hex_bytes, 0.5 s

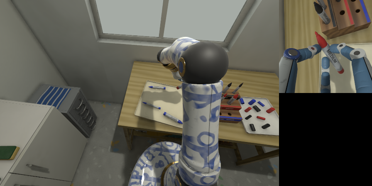R 285 541 516, 67 73 10, -58 60 -55, 22, tips 0 -18 146, 16 9 146, -17 10 145. Base. Camera 751, 0 79 61, 100 0 0

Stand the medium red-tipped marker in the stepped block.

ACE70BA10C3C9B9771F31800800800800800800800800800800800800
